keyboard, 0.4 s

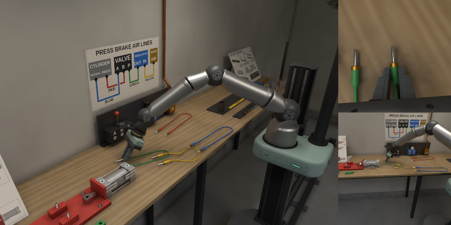R -196 732 1077, -45 86 -23, -46 -1 89, 13. Camera 1598, 1 42 91, 100 -2 0

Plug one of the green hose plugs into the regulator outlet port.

> r15 w1 x12
